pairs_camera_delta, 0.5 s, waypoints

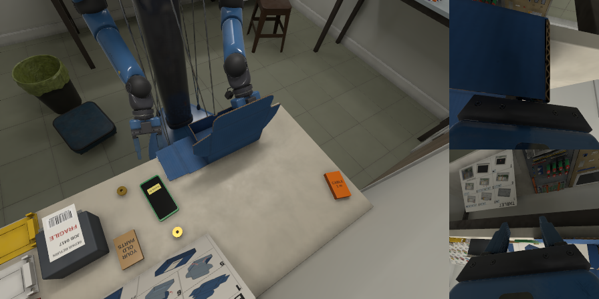R -260 14 745, 8 96 26, 91 -17 37, 62. L 106 -78 772, 32 88 35, 86 -42 29, 13. Base. Camera 1453, 6 -50 -87

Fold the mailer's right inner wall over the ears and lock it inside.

R: position x=+33 y=-43 z=-65 rotation rx=+6.8 ry=-0.2 rz=-13.4 | L: position x=+1 y=+0 z=+1 rotation rx=-1.2 ry=+0.0 rz=-0.1 grip=-13 | base forward=+0 left=+0 turn_left=+0.0
